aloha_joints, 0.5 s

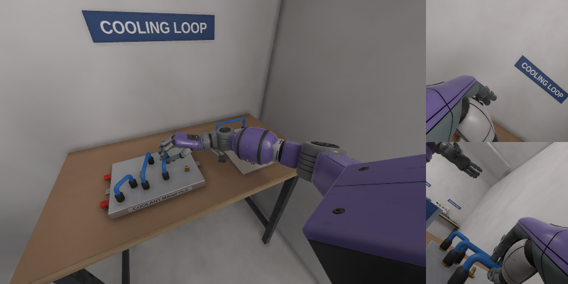R joints 70 56 -53 79 -19 45 80, 583 -193 92, 38 66 -65, 31 57 76, 8, tips 15 36 124, 21 58 126, 4 58 125, -13 58 121. L joints 54 29 4 136 65 -72 76, 465 89 322, 14 -96 -25, -99 -11 -10, 96, tips 15 12 123, 21 -106 124, 4 -106 125, -13 -107 122. Torso joints 420. Camera 158 -56 458, 63 -52 -58, -64 -77 0
[0.947, 0.504, 0.065, 2.369, 1.135, -1.250, 1.324, 1.00, 0.015, 0.012, 0.123, 0.021, -0.106, 0.124, 0.004, -0.106, 0.125, -0.013, -0.107, 0.122, 1.213, 0.986, -0.917, 1.378, -0.323, 0.779, 1.398, 0.08, 0.015, 0.036, 0.124, 0.021, 0.058, 0.126, 0.004, 0.058, 0.125, -0.013, 0.058, 0.121, 0.420]

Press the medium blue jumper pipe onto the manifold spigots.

[0.951, 0.502, 0.060, 2.366, 1.132, -1.250, 1.324, 1.00, 0.015, 0.012, 0.123, 0.021, -0.106, 0.124, 0.004, -0.106, 0.125, -0.013, -0.107, 0.122, 1.188, 0.967, -0.910, 1.335, -0.316, 0.808, 1.360, 0.00, 0.018, 0.067, 0.109, 0.020, 0.036, 0.116, 0.004, 0.047, 0.120, -0.012, 0.055, 0.121, 0.420]
